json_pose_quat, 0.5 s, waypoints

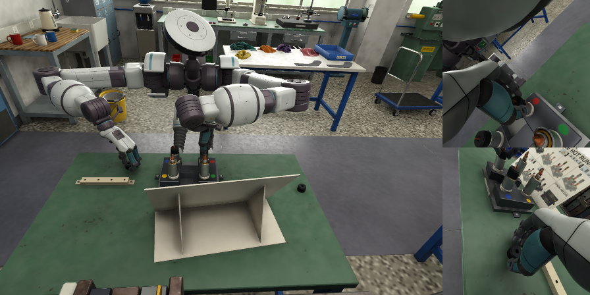R 587 -260 25, 0 0 -100, 64 77 0, 39, tips 21 29 153, 34 88 155, 9 88 154. L 606 55 120, 0 -2 -100, 95 -30 0, 20, tips 30 -39 152, 33 -81 155, 8 -77 153. Base. Camera 1422 32 717, -81 9 -58, 7 100 6
{"right": {"position": [0.587, -0.260, 0.025], "rotation": [0.002, -0.342, -0.940, 0.001], "gripper": 0.039, "thumb": [0.021, 0.029, 0.153], "index": [0.034, 0.088, 0.155], "middle": [0.009, 0.088, 0.154]}, "left": {"position": [0.606, 0.055, 0.120], "rotation": [0.006, 0.805, 0.593, -0.007], "gripper": 0.020, "thumb": [0.030, -0.039, 0.152], "index": [0.033, -0.081, 0.155], "middle": [0.008, -0.077, 0.153]}, "base": [0.000, 0.000, 0.000]}

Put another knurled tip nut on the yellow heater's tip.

{"right": {"rotation": [0.002, -0.342, -0.940, 0.000], "thumb": [0.022, 0.028, 0.154], "index": [0.034, 0.088, 0.154]}, "left": {"position": [0.607, 0.056, 0.121], "rotation": [-0.002, 0.889, 0.458, -0.001], "gripper": 0.005, "thumb": [0.017, -0.057, 0.146], "index": [0.032, -0.067, 0.151], "middle": [0.009, -0.071, 0.151]}}
